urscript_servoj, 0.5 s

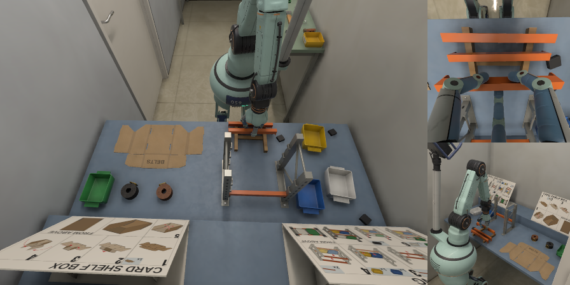R joints -9 14 140 -5 16 -46, 282 48 90, 1 0 -100, 51 86 0, 31, tips 0 -29 147, 26 13 147, -11 6 149. Torso joints 249. Base. Camera 803 -94 842, -52 -4 -86, -4 100 -2
servoj([-0.1553, 0.2464, 2.4506, -0.0892, 0.2837, -0.7993])
rq_move(199)
set_thumb([0.000, -0.029, 0.147])
set_index([0.026, 0.013, 0.147])
set_middle([-0.011, 0.006, 0.149])
set_torso([0.249])
set_base([0.000, 0.000, 0.0000])

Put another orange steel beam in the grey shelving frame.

servoj([-0.1465, 0.2456, 2.3386, -0.0623, 0.3851, -0.8441])
rq_move(226)
set_thumb([0.000, -0.027, 0.146])
set_index([0.023, 0.014, 0.147])
set_middle([-0.004, 0.002, 0.145])
set_base([0.000, 0.000, 0.0001])
